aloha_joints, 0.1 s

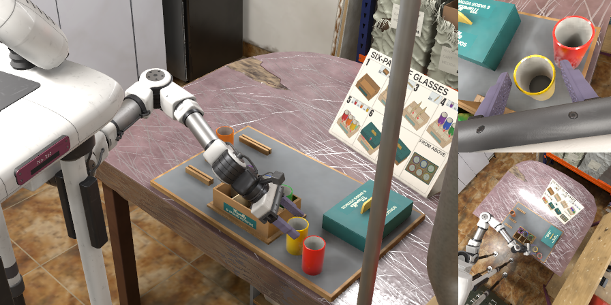R joints -5 96 96 128 133 54 -67, 489 -483 103, 22 -72 -66, -96 -29 0, 68. Torso joints 564. Base. Camera -666 -967 1175, 71 41 -57, 50 -87 -1
[-0.093, 1.682, 1.670, 2.232, 2.323, 0.946, -1.175, 0.62, 0.564, 0.000, 0.000, 0.000]

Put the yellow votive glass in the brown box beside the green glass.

[-0.087, 1.674, 1.680, 2.220, 2.330, 0.936, -1.165, 0.42, 0.564, 0.000, 0.000, 0.000]
